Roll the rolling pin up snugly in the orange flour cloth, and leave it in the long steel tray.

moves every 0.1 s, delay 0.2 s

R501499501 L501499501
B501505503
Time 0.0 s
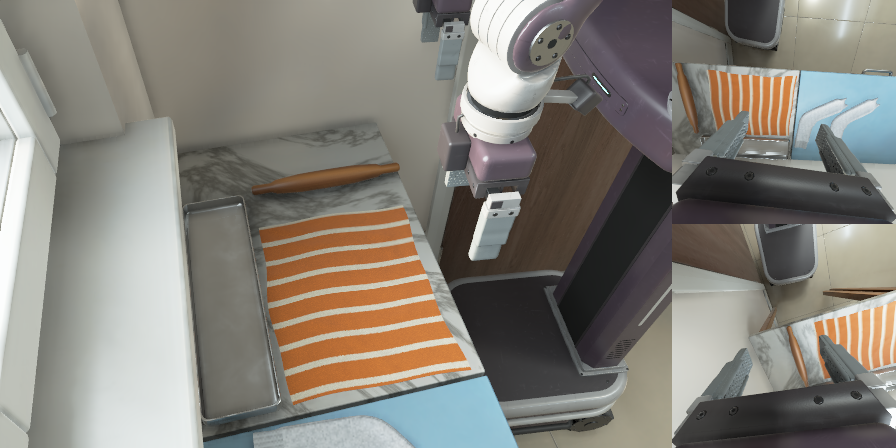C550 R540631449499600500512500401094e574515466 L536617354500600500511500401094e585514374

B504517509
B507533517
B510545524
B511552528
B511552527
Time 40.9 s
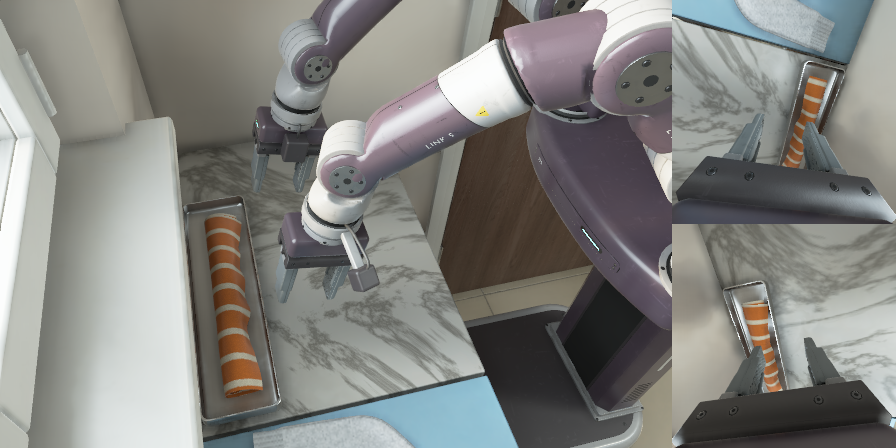C550 R477659405475597493593526525055e547566429 L490659357475597493406474476054e564567358

done
